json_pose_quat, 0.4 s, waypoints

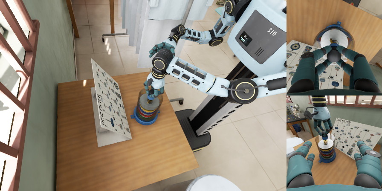R 457 -178 299, 70 65 -29, 68 -73 0, 110, tips 19 -63 131, 19 63 131, -19 63 131, -19 -63 131. L 556 1 243, 0 0 -100, -34 94 0, 11, tips 19 13 130, 19 -14 130, -19 -12 130, -19 12 130. Base. Camera 808 396 848, -27 -52 -81, -95 28 13
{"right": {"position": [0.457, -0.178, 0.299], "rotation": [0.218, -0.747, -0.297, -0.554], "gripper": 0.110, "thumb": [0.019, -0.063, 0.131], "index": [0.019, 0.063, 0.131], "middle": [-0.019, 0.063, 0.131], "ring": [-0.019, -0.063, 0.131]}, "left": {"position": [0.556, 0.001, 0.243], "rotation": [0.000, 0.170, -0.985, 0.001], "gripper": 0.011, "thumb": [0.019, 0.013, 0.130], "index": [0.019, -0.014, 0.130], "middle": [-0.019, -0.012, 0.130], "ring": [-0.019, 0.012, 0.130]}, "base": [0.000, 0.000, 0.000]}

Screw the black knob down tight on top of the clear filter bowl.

{"right": {"rotation": [0.217, -0.747, -0.297, -0.554], "gripper": 0.109, "index": [0.019, 0.063, 0.130], "middle": [-0.019, 0.062, 0.131], "ring": [-0.019, -0.062, 0.131]}, "left": {"position": [0.556, 0.002, 0.242], "rotation": [0.001, -0.280, -0.960, 0.001], "gripper": 0.000, "thumb": [0.018, 0.002, 0.125], "index": [0.020, 0.006, 0.121], "middle": [-0.018, 0.005, 0.122], "ring": [-0.018, -0.007, 0.121]}}
